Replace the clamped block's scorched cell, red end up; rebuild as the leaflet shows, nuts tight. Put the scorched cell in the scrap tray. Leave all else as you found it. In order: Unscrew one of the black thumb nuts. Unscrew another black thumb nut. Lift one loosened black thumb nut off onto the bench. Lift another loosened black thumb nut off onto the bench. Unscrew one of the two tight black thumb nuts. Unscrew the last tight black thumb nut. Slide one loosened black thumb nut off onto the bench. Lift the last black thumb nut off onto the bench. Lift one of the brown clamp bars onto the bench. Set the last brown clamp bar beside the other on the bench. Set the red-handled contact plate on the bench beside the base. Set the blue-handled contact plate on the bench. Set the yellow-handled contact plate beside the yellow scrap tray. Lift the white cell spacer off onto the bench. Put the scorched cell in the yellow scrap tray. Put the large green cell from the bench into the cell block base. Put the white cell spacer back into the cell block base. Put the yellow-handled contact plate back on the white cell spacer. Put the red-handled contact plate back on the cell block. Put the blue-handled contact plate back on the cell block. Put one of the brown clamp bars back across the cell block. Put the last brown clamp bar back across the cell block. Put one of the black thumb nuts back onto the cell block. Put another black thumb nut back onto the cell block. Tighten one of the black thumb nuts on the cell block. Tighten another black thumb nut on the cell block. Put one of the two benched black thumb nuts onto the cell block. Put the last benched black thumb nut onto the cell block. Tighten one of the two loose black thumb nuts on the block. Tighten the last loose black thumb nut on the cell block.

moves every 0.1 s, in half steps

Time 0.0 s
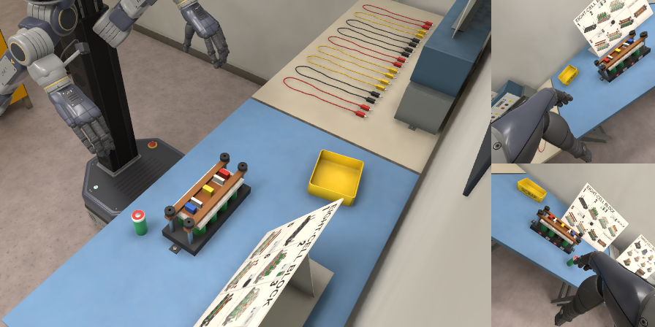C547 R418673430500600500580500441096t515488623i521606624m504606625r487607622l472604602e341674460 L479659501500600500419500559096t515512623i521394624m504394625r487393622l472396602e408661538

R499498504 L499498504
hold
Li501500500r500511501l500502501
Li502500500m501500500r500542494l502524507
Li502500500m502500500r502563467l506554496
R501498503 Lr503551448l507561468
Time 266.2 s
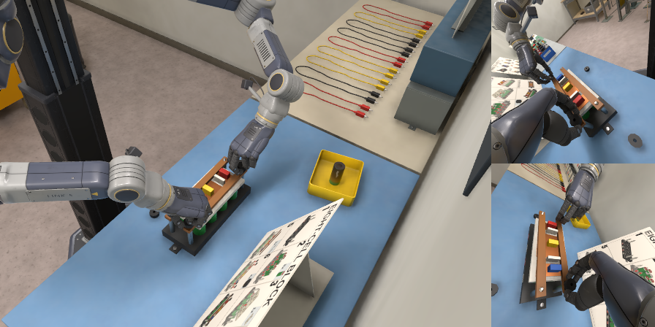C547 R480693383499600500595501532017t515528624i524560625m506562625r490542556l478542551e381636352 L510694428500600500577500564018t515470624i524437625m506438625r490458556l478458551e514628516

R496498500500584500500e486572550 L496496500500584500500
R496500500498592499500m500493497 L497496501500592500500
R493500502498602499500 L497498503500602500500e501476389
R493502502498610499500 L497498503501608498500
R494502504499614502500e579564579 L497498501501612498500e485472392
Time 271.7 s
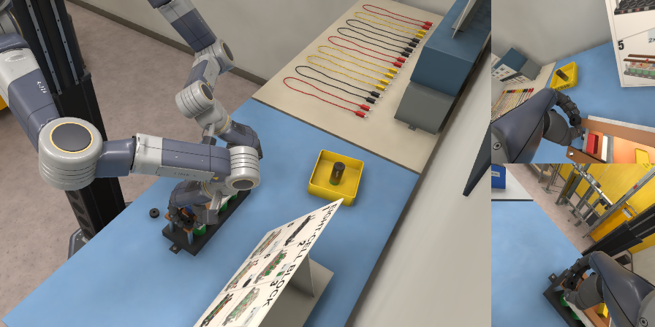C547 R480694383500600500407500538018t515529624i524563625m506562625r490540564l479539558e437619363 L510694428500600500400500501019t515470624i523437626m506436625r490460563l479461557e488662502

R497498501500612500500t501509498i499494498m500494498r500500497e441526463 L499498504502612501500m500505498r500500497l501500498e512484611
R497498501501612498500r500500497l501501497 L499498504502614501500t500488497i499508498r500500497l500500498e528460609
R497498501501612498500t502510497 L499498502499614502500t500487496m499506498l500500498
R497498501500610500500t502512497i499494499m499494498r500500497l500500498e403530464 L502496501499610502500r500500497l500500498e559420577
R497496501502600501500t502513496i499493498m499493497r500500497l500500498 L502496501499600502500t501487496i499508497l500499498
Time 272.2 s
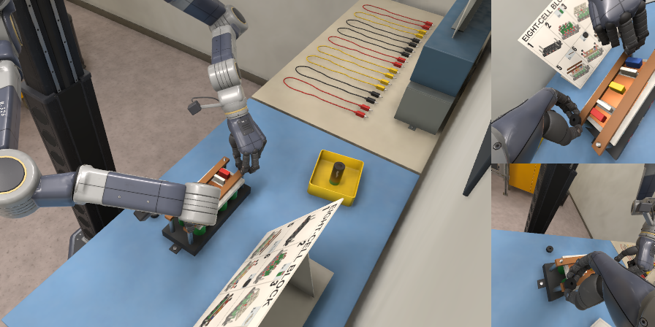C547 R480694383500600499487501599018t514529624i524563625m506562625r490540560l479540554e415627352 L510694429500600501452499588018t515470624i524438626m506436625r490460560l479461554e496649529

R497498503503590499500l500500498e409524481 L503496499499592502500r500499497l500499498
R499498504501584498500r500501497l500501498 L501496498499584502500
R499496504500580500500t502511497i498495498m500495498 L499496497499578502500
R499496504500578500500t502510498i499496499m500496499l500501499e430510498 L498496499497578501500t500486496r500499499l500499499
R499496504501580498500t502510498r499501499l500501499 L498496499497580501500
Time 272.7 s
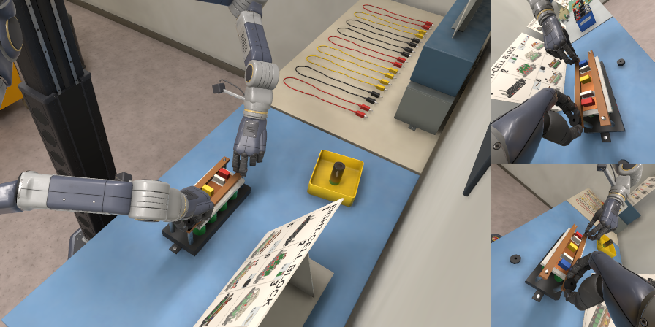C547 R480694383500600500561501579018t514529624i524562625m506561625r490541557l479541552e393632349 L510694429500600501528499596018t516470624i524439625m506437625r490458557l478459552e510630529

R499496504501582498500 L496496499499584502500
R497498501500582500500t503512497i499495499m500495498r499501499l500501499e452524514 L496496499499584502500r499499499l500499499
R497498501500580500500t503514496i499494498r500502499 L496496499499582502500
R497498501500582500500m500494497e473552533 L496496499500584500500
R497498501500586500500t503514496 L496496499500588500500
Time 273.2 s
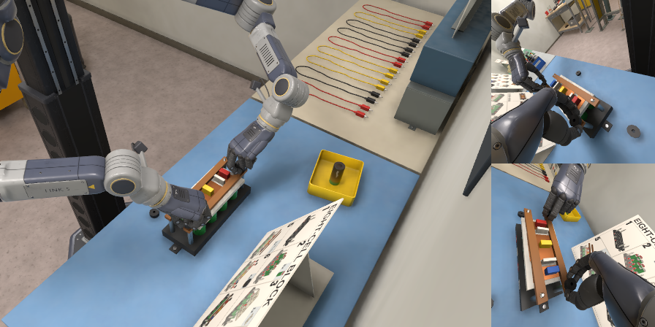C547 R480693383500600500599500513017t514529624i524562625m506561625r490543556l478542551e379640354 L510694429500600501588499548018t516470624i524439625m506437625r490458556l478458551e514629513

R496498500500592500500t504514496 L496496499500592500500e513476398
R495500502499600502500 L496496499500602500500
R494502504499608502500 L496496499500610500500e495470381
R496500505497612501500 L496498499502610501500
R496500505497610501500e592546568 L496498499503610499500e481472401
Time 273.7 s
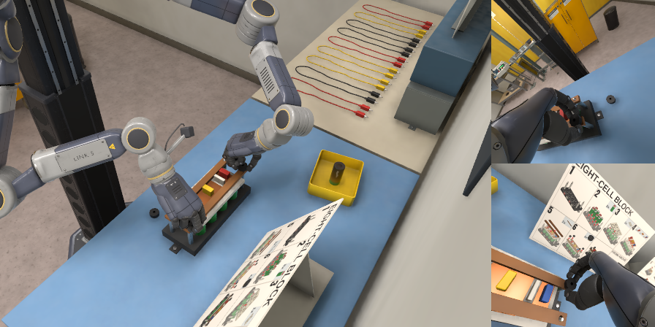C547 R480693383501600501566500425017t514530624i524562625m506562625r490543556l478542551e387662376 L510694429500600500589500454018t516470624i524438625m506437625r490458556l478458551e515623485

R496502505499610502500 L496498500501610498500
R499502504499604502500e604502530 L496498500503604499500
R499500504499564504500 L496498499503566499500
R497500503499522504500
R497500503
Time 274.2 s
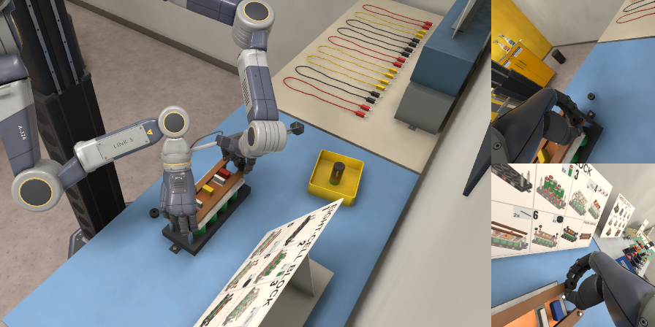C547 R480694383501600500512500401017t514530624i524563625m506562625r490543556l478542551e405664383 L510694428500600500547500412018t516470624i524438625m506437625r490458556l478458551e511618473

L496498500
Rt503510497i499494498m500495498 Lt499489497i499505499m500504498
Rt501503499i499498499m500498499 Lt499496499i500502499m500501499
R497500503499498502500t500499500i500501500m500501500 Lt500501500i500499500m500499500
R497500503499494502500t500498500i500502500m500502500 L496498500500494500500t500502500i500498500m500498500
R496500505499482502500t500497500i500503500m500503500 L496498500500484500500t500503500i500497500m500497500
R497500503499446502500t500496500i500504500m500504500e452504486 L497498501501448498500t499504500i500496500m500496500e506508517
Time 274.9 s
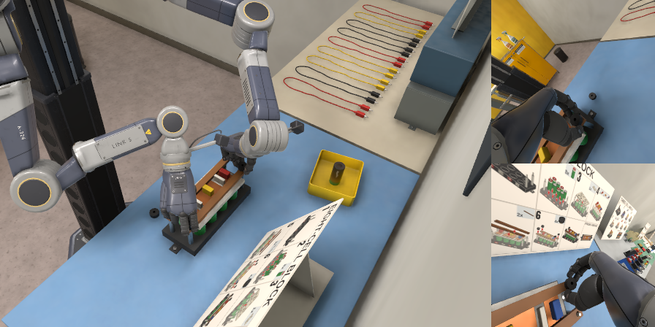C547 R479694383501600500518500402023t514527624i524565625m506565625r490543556l478542551e404664383 L510694428500600500552500415023t517473624i525435625m506435625r490458556l478458551e512619474

R497500501500410500500t501497500i500505500m500506500r500498504l500498504e417500476 L499498502501410498500t499504500i499495500m500496500r500500503l501502503
R496498500500392500500i500503500m500505500l500499503e403486464 L501498503501392498500r500501504l500501503
R496498500500388500500m500503500r500498507l501498506 L499498504498388499500t499501500r500502507l501502505
R498498499500390500500r500500504e430442425 L499498504498390499500r500500504l500501503e513528601
R500498500500394500500m500499500r500500504l500500503 L499498502500394500500m501499501r500499503
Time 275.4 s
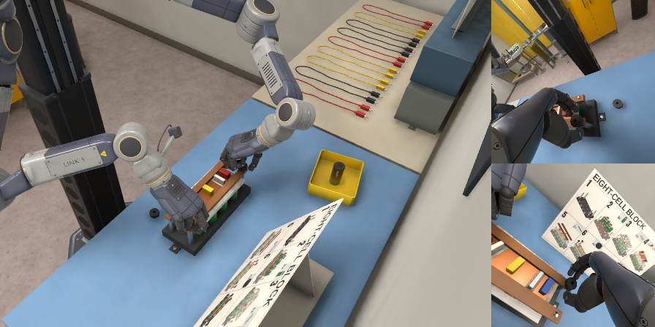C547 R479693383500600500591500459030t515525624i524570625m506571625r490541562l479539556e381658370 L510694428501600501600499494031t515476624i524430625m506431625r490459562l478460556e516625493

R499498497500400500500r500500502l500500502 L499498502498400499500r500500502l500500502e498524602
R501498498502406501500r500500502l500500502 L499498502498406499500r500500502
R500496500502412501500 L497498503498412499500
R500496500501416498500r500499501 L497498503498416499500r500501501l501500502e481514578
R499498502501418498500r500499501e543466477 L497498501498416499500r500501501
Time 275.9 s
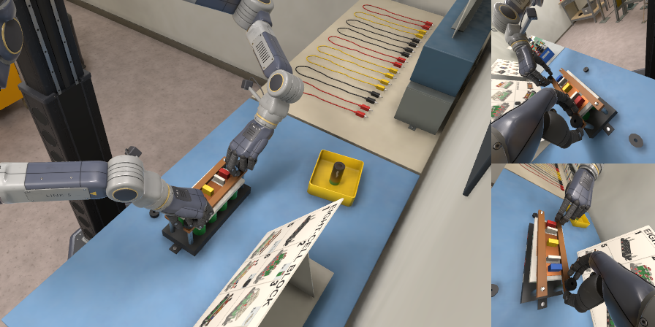C547 R479693383499600499593501537030t515524624i524570625m506570625r490541565l478540559e382635351 L510693428501600501573499568031t515476624i524430625m507430626r490459565l478460558e513630519

R501498503500416500500 L499500502500414500500
R499498502502412501500 L497500501500414500500r500500501e475516550
R500498500502414501500 L498498499498416499500e456554539
R499498502501416498500 L500496500498416499500e449570523
R499498502500412500500 L501498503500414500500
